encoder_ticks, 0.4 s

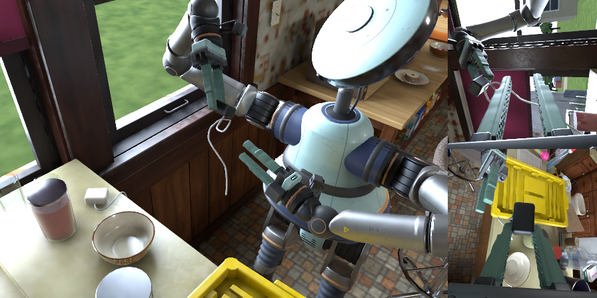R joints 134 59 -70 104 -54 87 -37, 346 -161 366, 45 60 -66, 82 1 57, 29. L joints 120 36 -119 124 80 39 114, 319 -90 258, -9 -97 24, -2 -23 -97, 32. Torso joints 370. Camera 877 298 792, -61 -50 -61, -65 76 3
3575,2722,1249,3234,1435,3036,1628,29,3418,2452,690,3459,2957,2487,3351,32,370

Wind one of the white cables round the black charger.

3575,2722,1249,3233,1435,3036,1628,0,3451,2491,705,3545,3239,2365,3623,32,370
